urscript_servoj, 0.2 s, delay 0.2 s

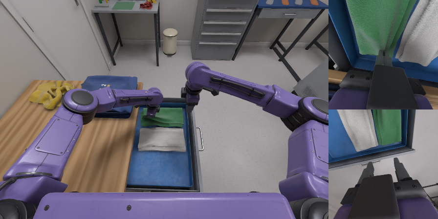R joints 82 39 94 103 -68 -107 9, 508 -118 955, 10 0 -99, 99 -3 10, 60. L joints 84 8 56 63 -68 -77 -11, 559 92 764, 6 21 -98, -100 3 -5, 4. Torso joints 777. Base. Head 0 56. Camera 121 0 1481, 56 0 -83, 0 -100 0
servoj([1.4342, 0.6806, 1.6429, 1.7983, -1.1806, -1.8600, 0.1627]) # right
rq_move(93) # right
servoj([1.4659, 0.1320, 0.9830, 1.0998, -1.1855, -1.3380, -0.1905]) # left
rq_move(244) # left
set_torso([0.777])
set_base([0.000, 0.000, 0.0000])
set_head([0.0000, 0.9764])

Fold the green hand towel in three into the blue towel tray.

servoj([1.4718, 0.1344, 0.9849, 1.1052, -1.1805, -1.3447, -0.1872]) # left
rq_move(255) # left
set_base([0.000, 0.000, -0.0001])
